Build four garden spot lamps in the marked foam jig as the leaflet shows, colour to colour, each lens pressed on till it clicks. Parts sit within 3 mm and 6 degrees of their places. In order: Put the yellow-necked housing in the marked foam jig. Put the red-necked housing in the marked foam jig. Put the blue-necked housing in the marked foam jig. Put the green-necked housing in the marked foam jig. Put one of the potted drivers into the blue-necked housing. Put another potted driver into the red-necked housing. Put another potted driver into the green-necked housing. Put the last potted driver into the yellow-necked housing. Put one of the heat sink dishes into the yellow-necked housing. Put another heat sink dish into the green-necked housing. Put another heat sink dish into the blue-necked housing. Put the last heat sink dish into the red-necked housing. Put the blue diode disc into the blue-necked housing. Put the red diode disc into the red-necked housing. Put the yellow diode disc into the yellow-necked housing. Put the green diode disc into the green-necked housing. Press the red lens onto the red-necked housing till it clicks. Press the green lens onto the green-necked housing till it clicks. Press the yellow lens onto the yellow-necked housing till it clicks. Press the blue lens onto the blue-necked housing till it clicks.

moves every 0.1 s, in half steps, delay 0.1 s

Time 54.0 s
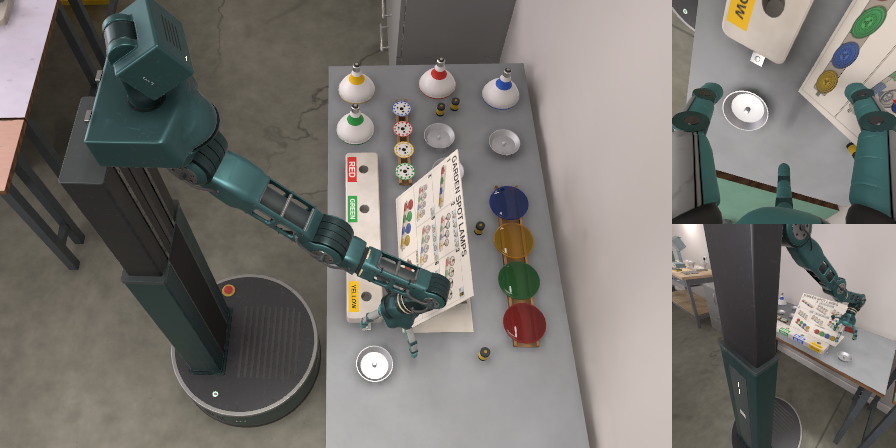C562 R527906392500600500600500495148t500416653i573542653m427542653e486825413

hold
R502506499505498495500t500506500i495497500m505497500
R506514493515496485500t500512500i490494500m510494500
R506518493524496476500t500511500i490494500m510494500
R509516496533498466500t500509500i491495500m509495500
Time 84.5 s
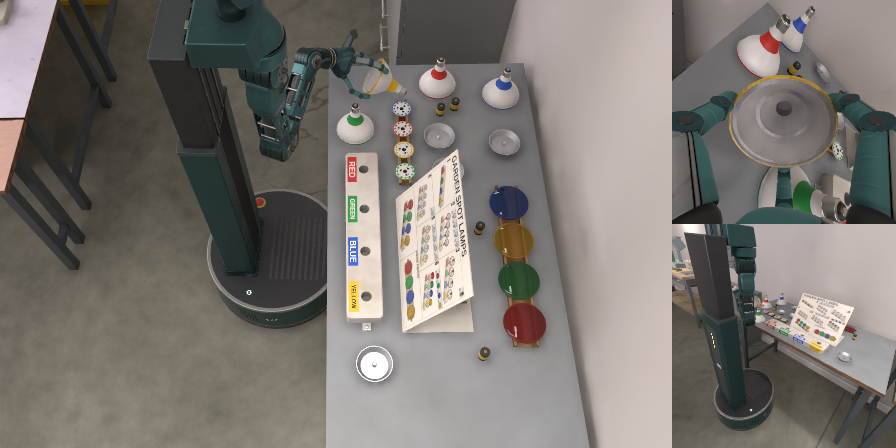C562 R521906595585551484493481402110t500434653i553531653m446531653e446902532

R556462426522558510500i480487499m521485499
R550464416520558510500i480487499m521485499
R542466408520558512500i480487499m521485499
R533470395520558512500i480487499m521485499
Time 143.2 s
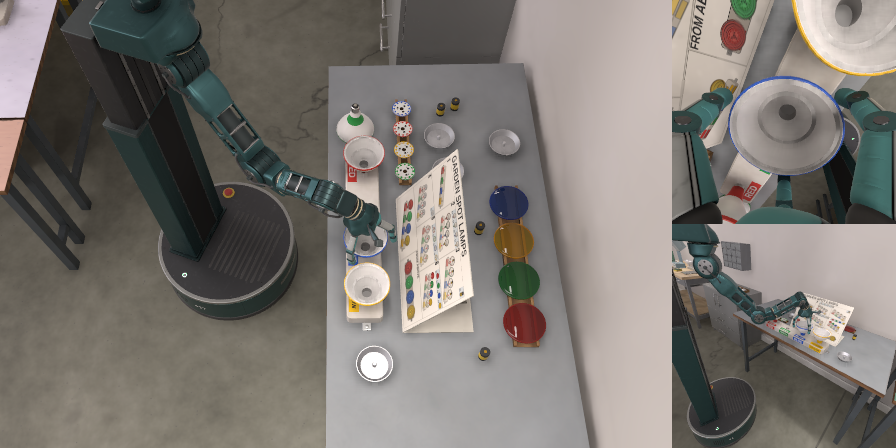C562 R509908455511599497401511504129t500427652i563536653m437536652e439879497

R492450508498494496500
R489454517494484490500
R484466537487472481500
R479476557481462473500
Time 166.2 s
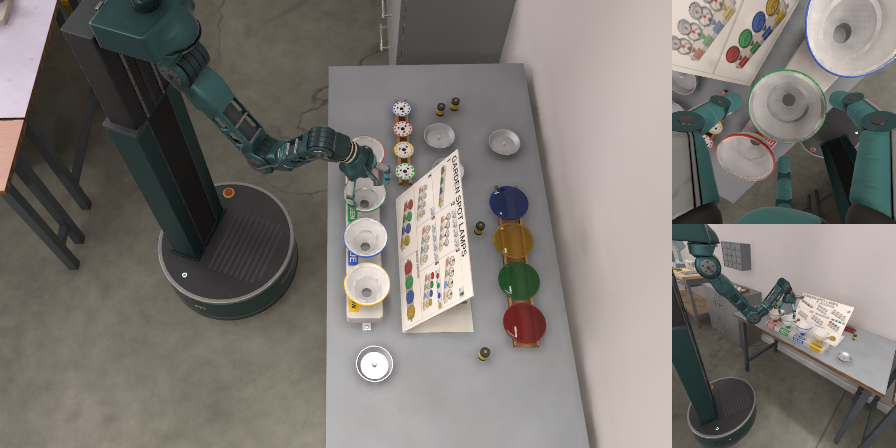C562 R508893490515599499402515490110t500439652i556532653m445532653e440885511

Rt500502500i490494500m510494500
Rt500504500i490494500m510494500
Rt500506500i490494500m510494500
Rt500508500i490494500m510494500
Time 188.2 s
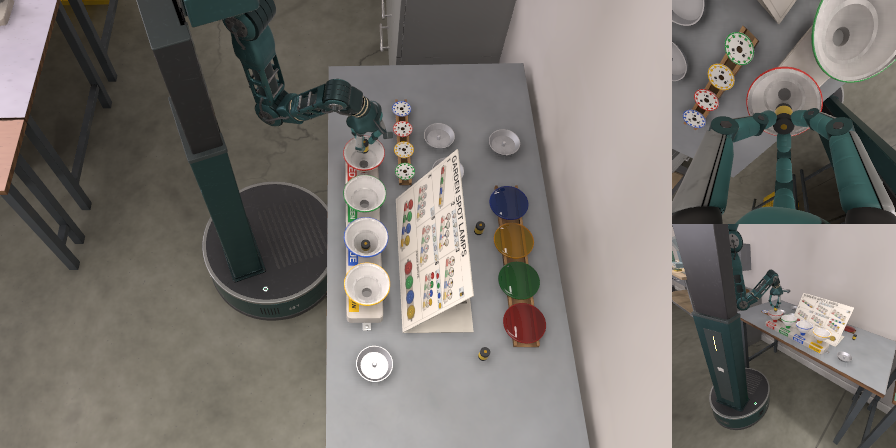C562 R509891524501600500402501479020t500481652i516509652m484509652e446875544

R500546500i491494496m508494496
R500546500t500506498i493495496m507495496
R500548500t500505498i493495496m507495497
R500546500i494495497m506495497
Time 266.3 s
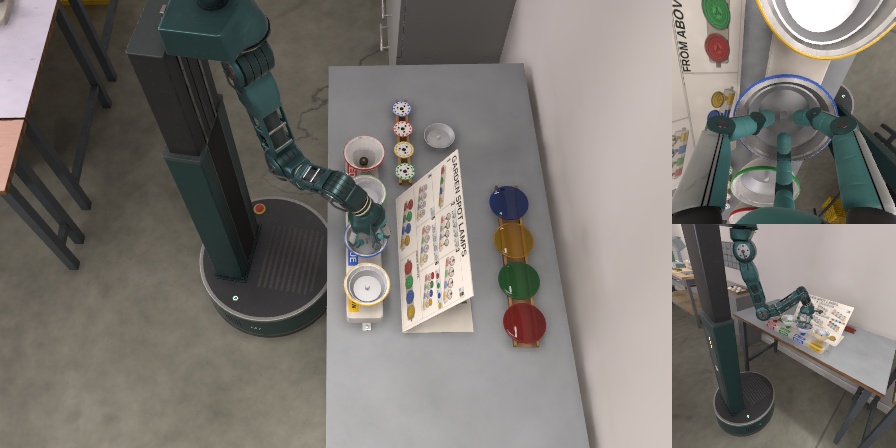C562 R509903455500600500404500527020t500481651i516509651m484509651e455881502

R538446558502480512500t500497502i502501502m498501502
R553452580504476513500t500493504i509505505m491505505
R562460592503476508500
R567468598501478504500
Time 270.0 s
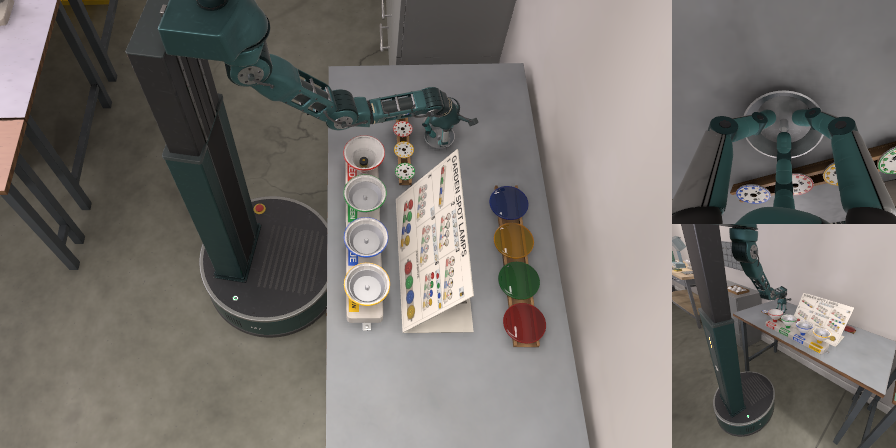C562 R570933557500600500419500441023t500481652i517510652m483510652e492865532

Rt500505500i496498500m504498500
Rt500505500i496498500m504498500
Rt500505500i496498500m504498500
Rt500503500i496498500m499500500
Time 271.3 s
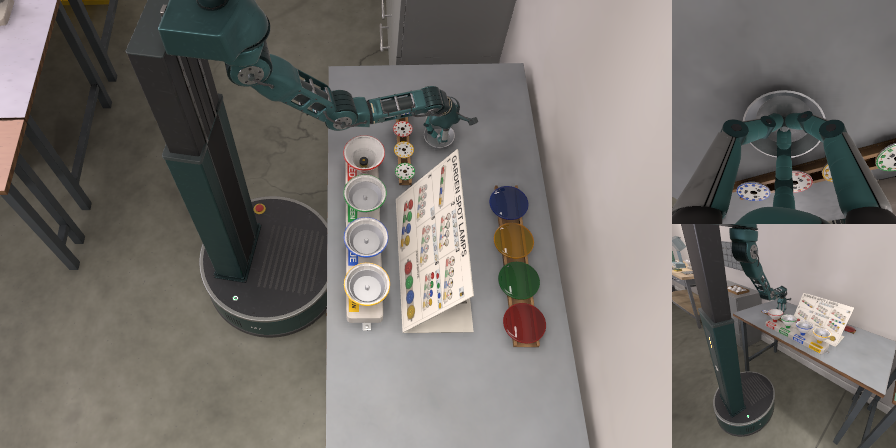C562 R570931557500600500419500441007t500490652i510506652m488507652e492865532

hold
hold
R500494500
R500482500e498484500
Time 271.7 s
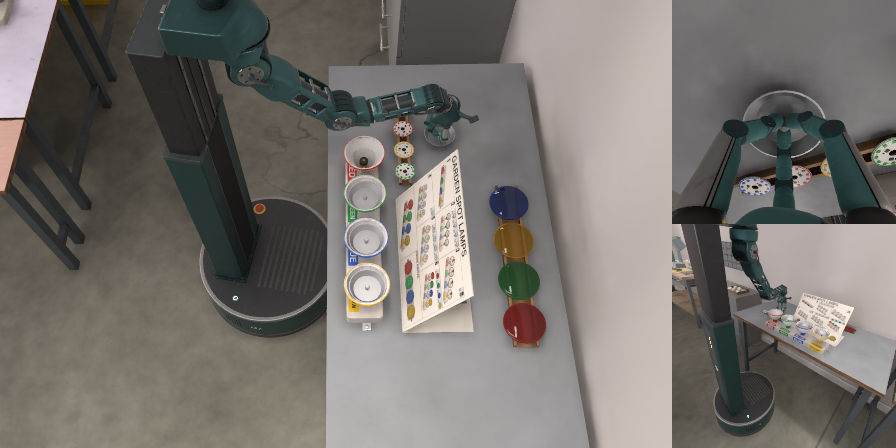C562 R570929557500600500419500441007t500490652i510506652m488507652e492865532

R500466500e500466500
R500452500e500458500
R498450500e498460500
R498456500e498460500
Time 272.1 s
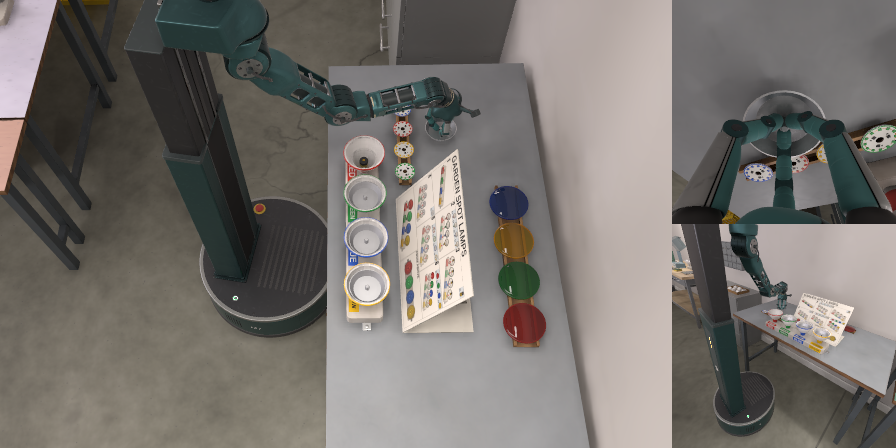C562 R570921557500600500419500441007t500490652i510506652m488507652e492859532

R500460500e500458500
R500462500e500458500
R500470500i491493494m511493493e502458500
Ri491493494m511493493e500474500
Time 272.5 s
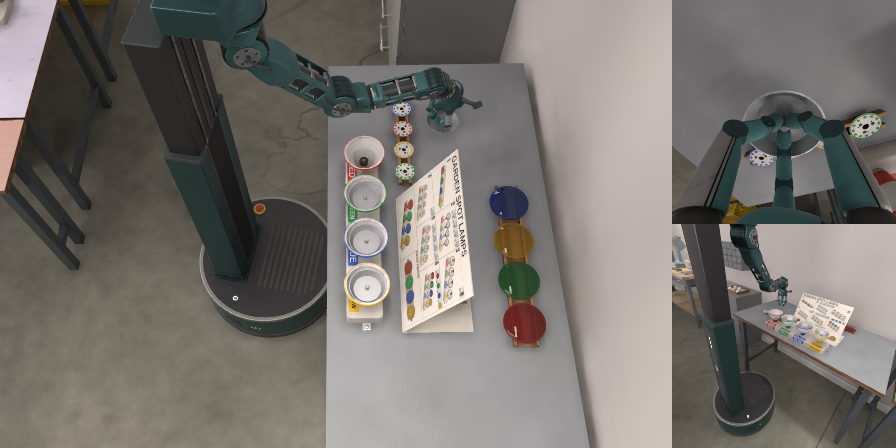C562 R570912557500600500419500441007t500490652i510506652m488507652e491850532

Ri491493494m511493493
R500500500i491493494m511493493
Ri491493495m511493494
Ri491493495m511492494
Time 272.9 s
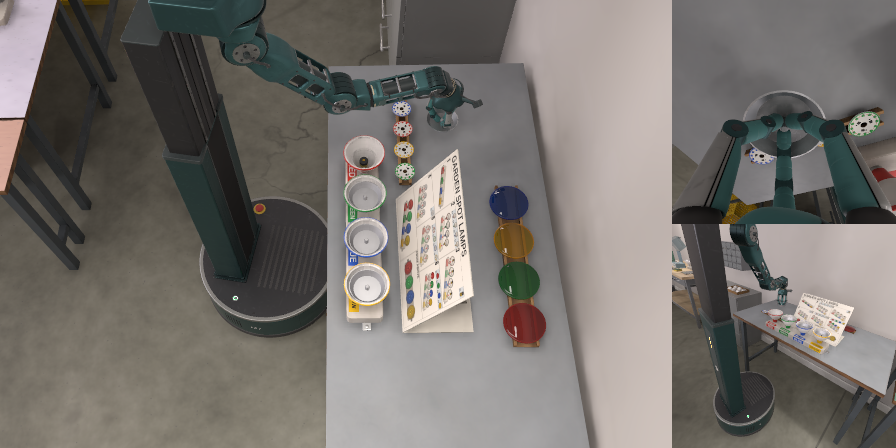C562 R570911557500600500419500441007t500490652i510505652m488507652e492847532

R496496497i491493495m511492494
R482486487i491493494m511492494
R463476475500502500500i491493494m511492494
R439464461500504500500i491493494m511492493
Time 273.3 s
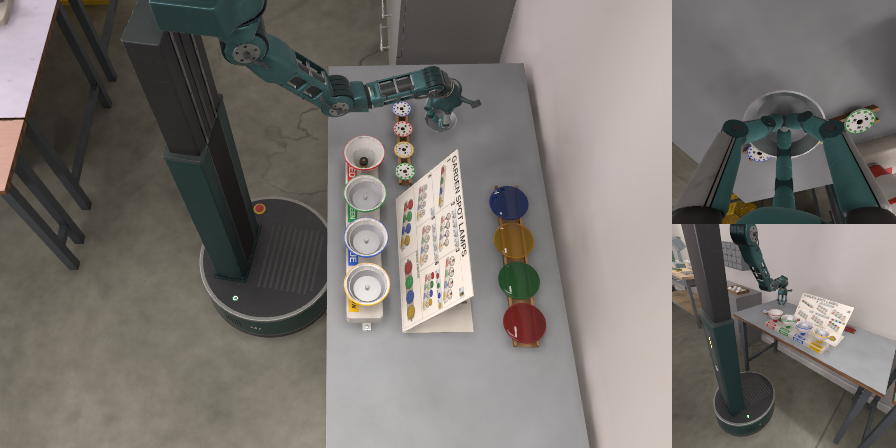C562 R567909555500600500419500441007t500490652i509505652m488507652e490849531

R420454448498504500500t500510495i490492493m513491492
R409450443498506500500t500512494i488491492m515490491
R407450444500506502500t500513493i487490491m516489490
R405456444500506502500i487490491m516489490
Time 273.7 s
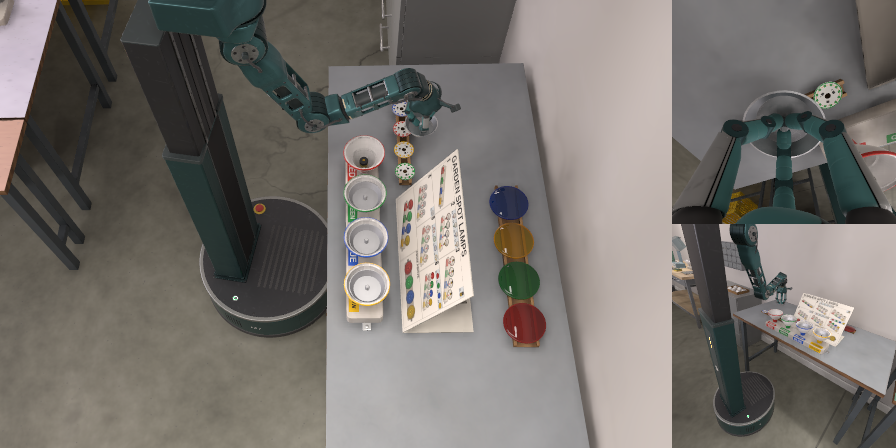C562 R550899544502600500417501444006t500490652i509505652m488507652e474859526

R401466444498506502500i487490491m516489490
R395480445498506502500i487490491m516489490
R394492449500506502500i487490491m516489490
R398502453500506502500i487490491m516489490
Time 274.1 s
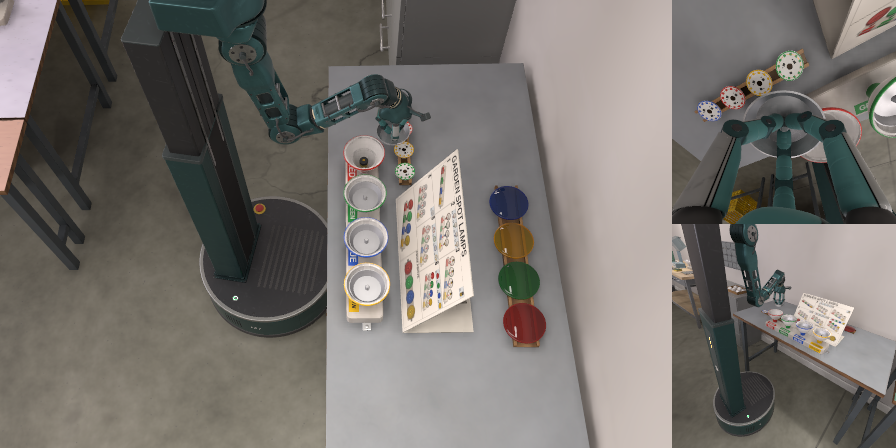C562 R528893532502600499415501448006t500490652i509505652m488507652e455865521

R407508459500506502500i487490491m516489490
R433516470500504502500i487489491m516489490
R464522485499504504500i487489491m516489490
R487516494t500511495i490491493m514490492
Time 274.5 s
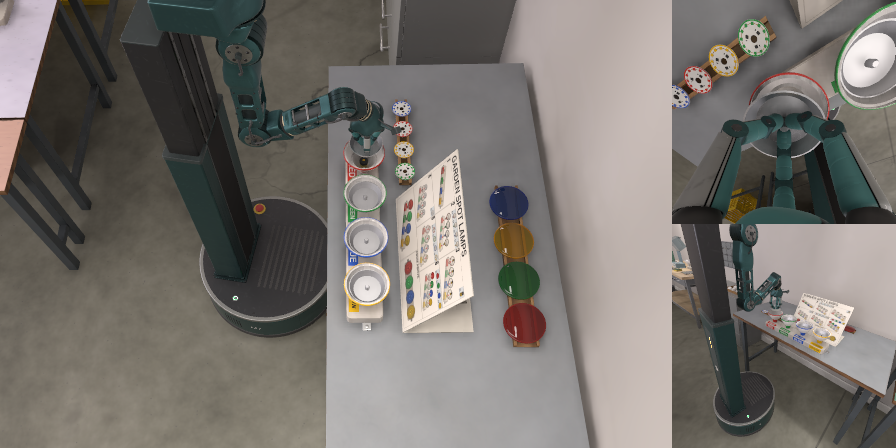C562 R510895525501600500413501451006t500490652i509505652m488507652e436866520

Rt500509496i492492495m511492494
Ri492492494m511492493
R500500500i492492494m511492493
R500504500i492492494m511492493
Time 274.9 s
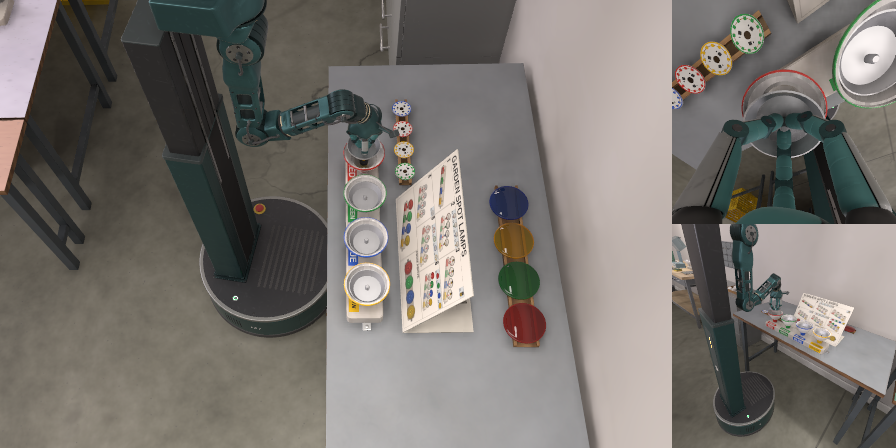C562 R509897524500600499412500452007t500490653i509505652m488507652e434866520

R500520498502500498500i492492494m511492493
R502540498504500499500i492492494m511492493
R502548498504500499500i492492494m511492493
R500546498i492492494m511492493
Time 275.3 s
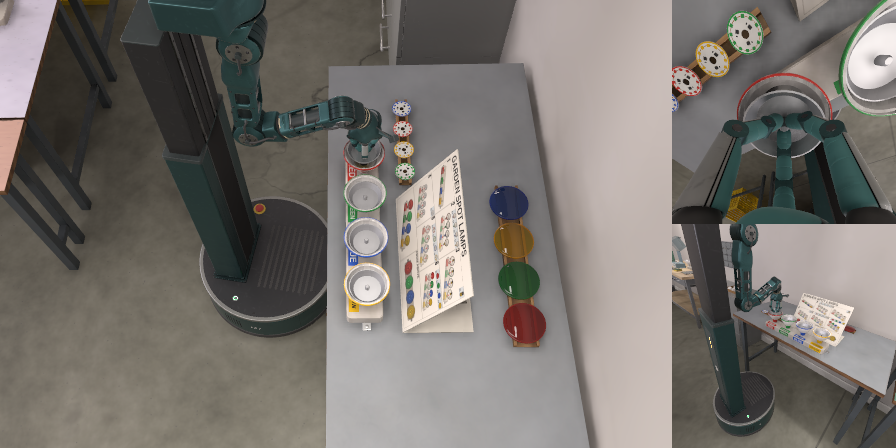C562 R510903524500600501412501452007t500490653i510506652m488507652e432866521

R500534498i492492494m511492493
R500522500i492491494m511492493
R500512502i492491495m511492494
Ri492491495m511492494
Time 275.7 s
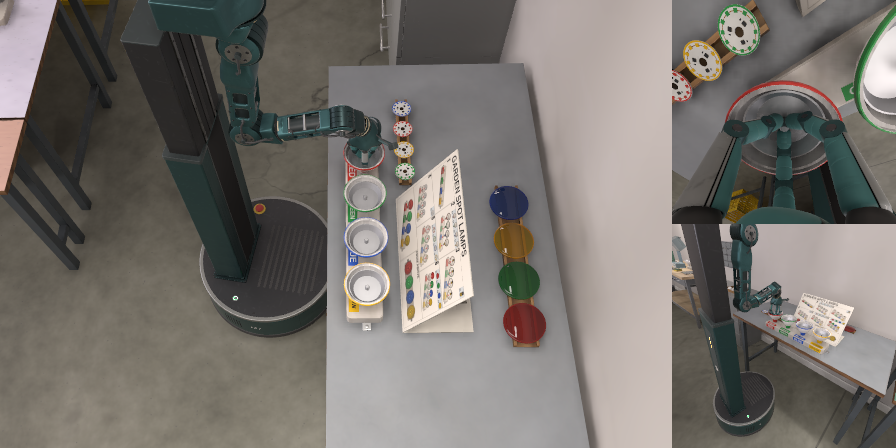C562 R510909524501600502412502452006t500490653i510506651m488507652e430866521

Rt500511494i491490493m513491492
Rt500512494i489489492m514490491
Rt500509495i491491494m512492493
Rt500503498i497497498m504497498
Rt500499500i501500500m499500500
Rt500499500i501501500m499501500
Rt500498500i502501500m498501500
Rt500497500i502501500m498501500
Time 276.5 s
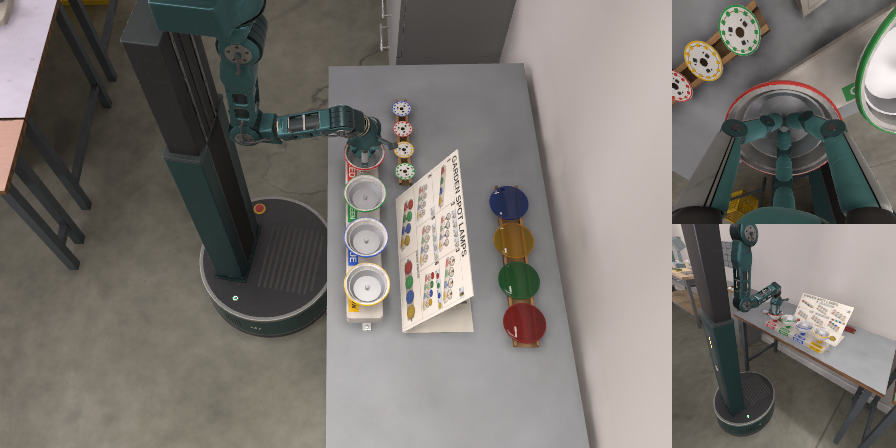C562 R510909524501600502412502452009t500488652i511506652m487507652e430865521

Rt500492500i505503500m495503500
Rt500490500i508505501m492504501
Rt500490500i509505501m492505501
Ri508504501m493504501
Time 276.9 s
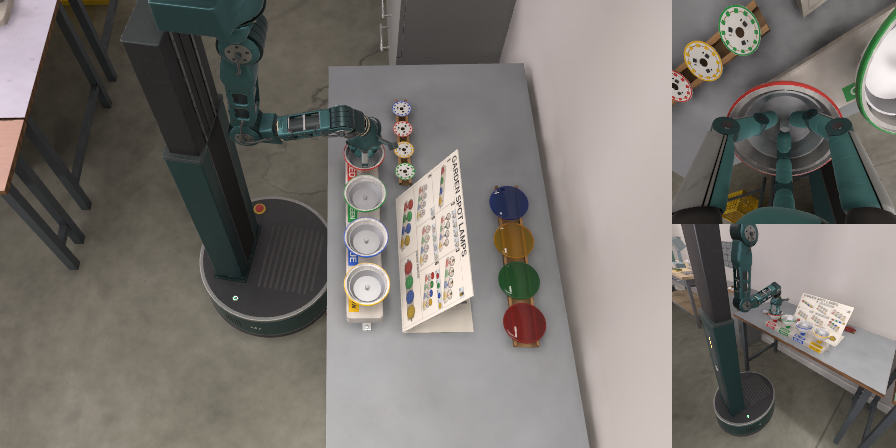C562 R510909524501600502412502452021t500480652i515509651m483510652e429866521

R498498500t500496500m494503501
R500480500t500499500i501501500m499500500
R500460500t500506498i492495497m509495497
R500452500t500512496i485491494m516491494
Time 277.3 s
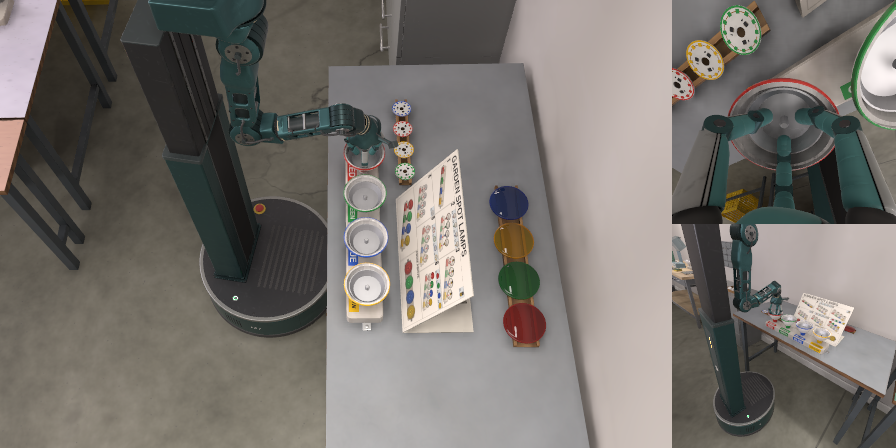C562 R510906524501600502412502452032t500476652i520512652m478513652e430866521

R500456500t500503501i499499501m502499501
R500474500t500499501i501500501m500500501
Rt500503499i496498498m504498498
Rt500498501i504502502m497502502
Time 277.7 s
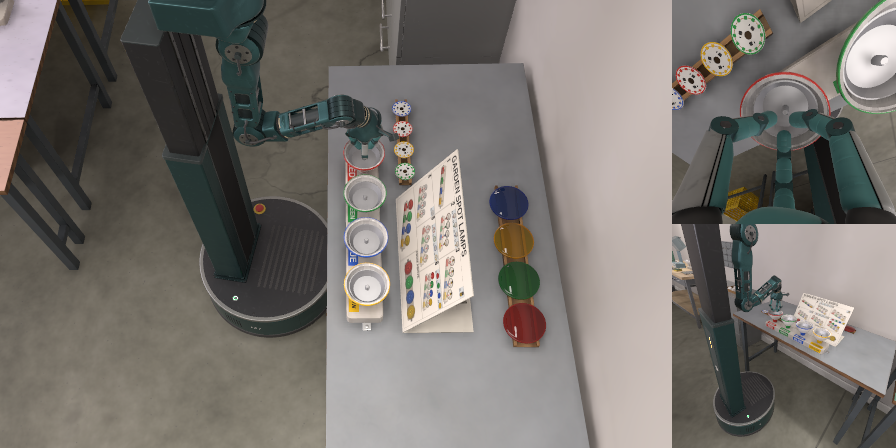C562 R510899524501600502412502452018t500481651i514508651m485508651e432866521

Rm496502502
R504498503500498500500t500493502i509505503m492505503
R520490515500492500500t500490501i510506501m490506501
R542482532500484498500t500486500i513507500m487507500
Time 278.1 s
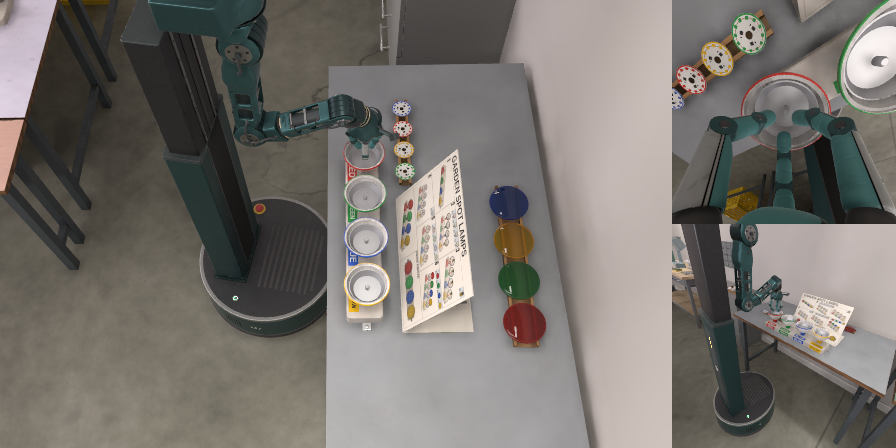C562 R510899524501600502413502451026t500478652i518511652m482510652e433866521

R565476556502476498500t500488500i511506500m489506500
R579480574504468499500
R576502589504468501500
R563528600502472500500
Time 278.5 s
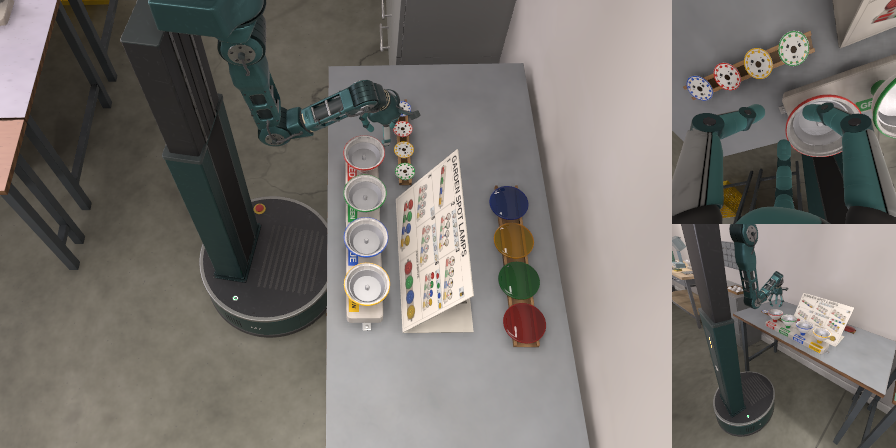C562 R525895538501600504424504435052t500465652i530517652m470517652e448866520

R548544606502476500500
R537552610500478500500
R533556610498482498500
R531558607498482498500
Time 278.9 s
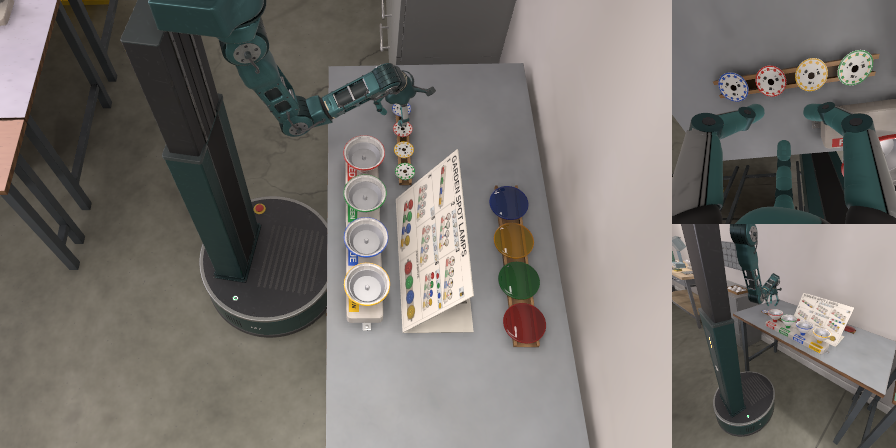C562 R535904561499600503437502422054t500465652i531518652m470518653e462863526

R530560601498482498500
R528560591498484498500
R517552563498488498500
R507542533498494498500
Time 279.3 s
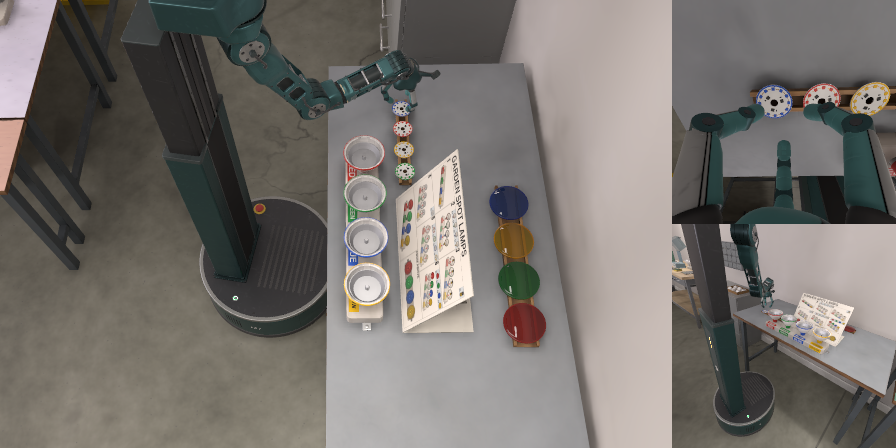C562 R541917582499600500448500415054t500465652i531518652m470518653e472858536

R502524512
hold
R500500498
hold
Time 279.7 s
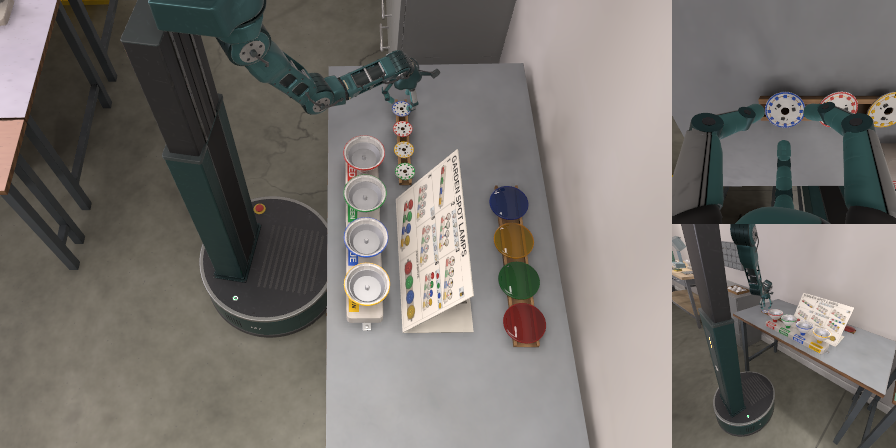C562 R542921585500600500449500414054t500465652i531518652m470518653e475856539

R500504500
R498520500
R496536497500498500500
R498538498
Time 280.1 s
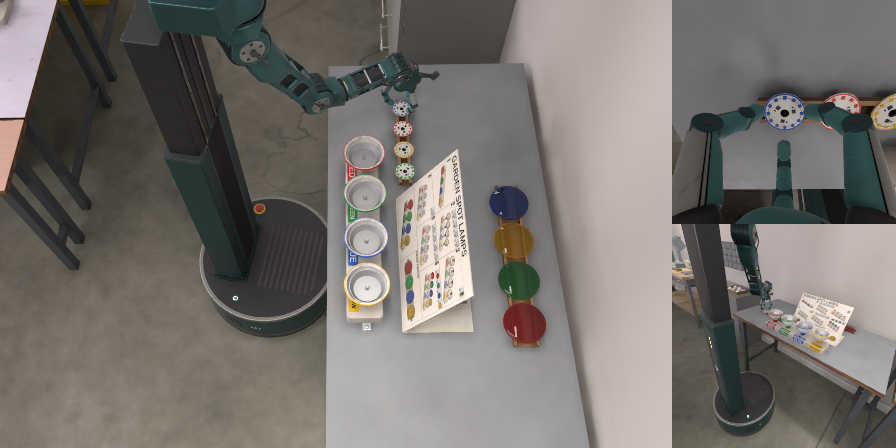C562 R542924585500600500449500414054t500465652i531518652m470518653e475856539

R500530498
R500518498
hold
hold
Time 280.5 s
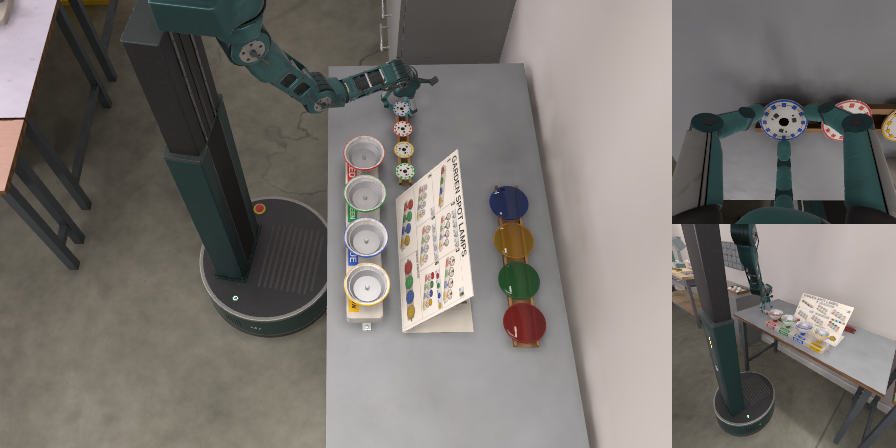C562 R542929585500600500450500414053t500465652i530517652m470518653e476855540

hold
Rt500505500i497498501m504497500
hold
Rt500505500i496498500m504497500
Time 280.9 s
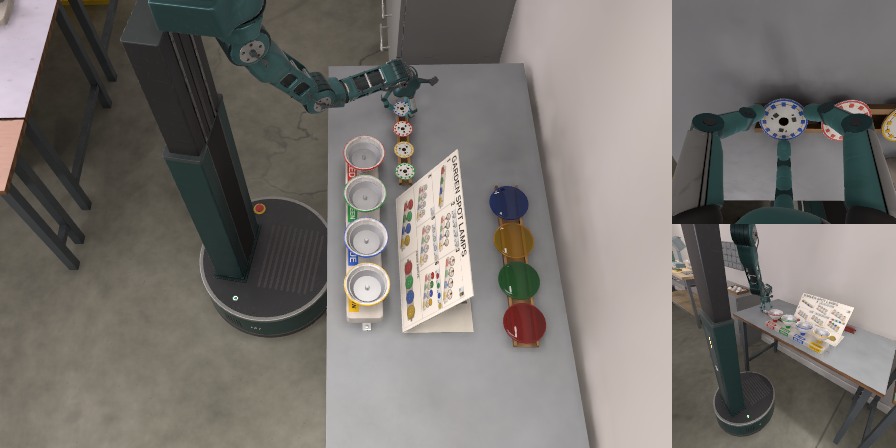C562 R542929585501600500450500414050t500467652i530517652m471517653e476855540

Rt500505500i496497500m505497500
Rt500505500i495497500
Rt500505500m505497500
Rt500499500i499500500m505497500
Rt500502499i498499499m502499499
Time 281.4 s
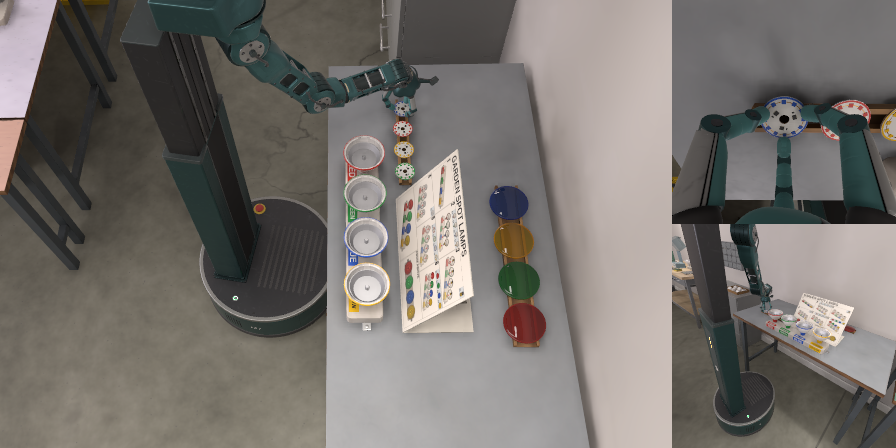C562 R542929585501600500450500414043t500472653i527516653m475515653e476855540

R498506500500500502500t500506498i493496497m507496497
Rt500510497i488493496m511494496
Rt500512496i485491494m514492494
hold
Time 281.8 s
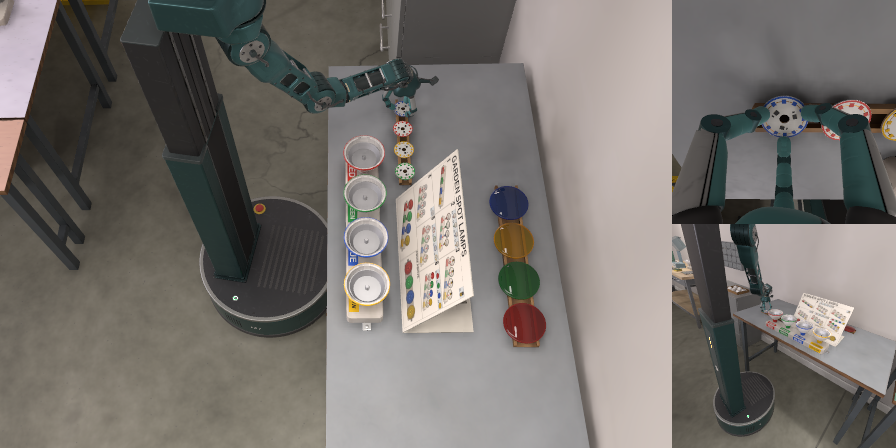C562 R542929585500600500450500414043t500472653i528516653m475514653e476855540

R498502498
R498496498
R501484494
R502472488500502498500
R505460464503506496500
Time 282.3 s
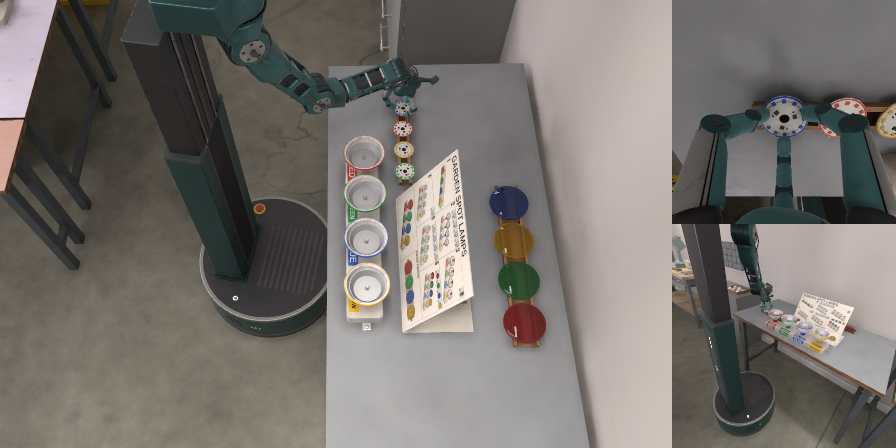C562 R542927584500600500449500414042t500472653i528516653m475514653e476856539

R508450428503508494500
R510444400501512492500
R512444387499512490500
R512448383499512492500
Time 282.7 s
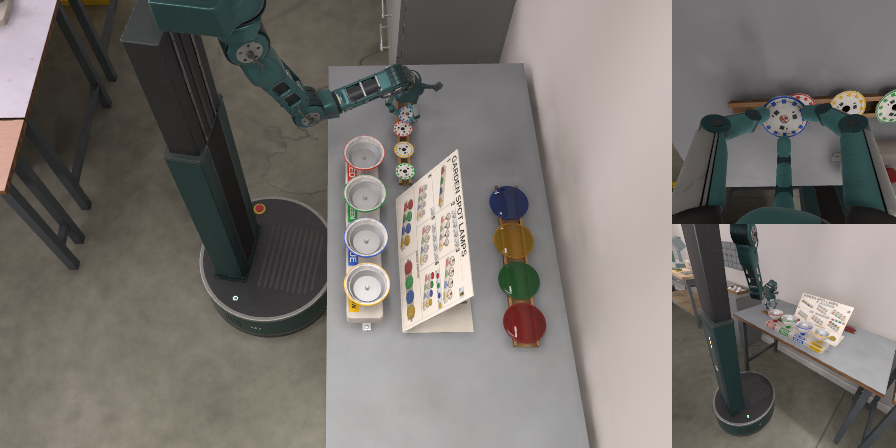C562 R544916567506600501443504418042t500472653i528516653m475514653e469860531

R510448382499512492500
R508448384497512492500
R504450383497514492500
R497452380497516494500
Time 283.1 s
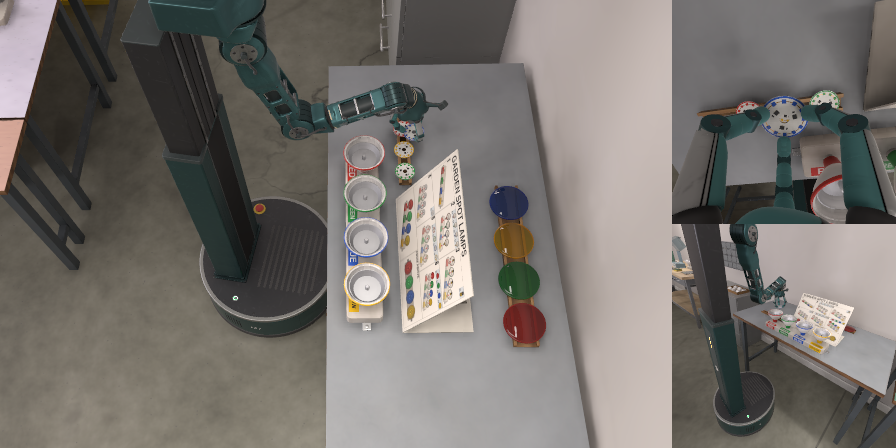C562 R546904541513599500436508423042t500472653i528516653m475514653e464862523

R488454381497516494500
R480456382497518495500
R470462383498520498500
R460468383500524502500
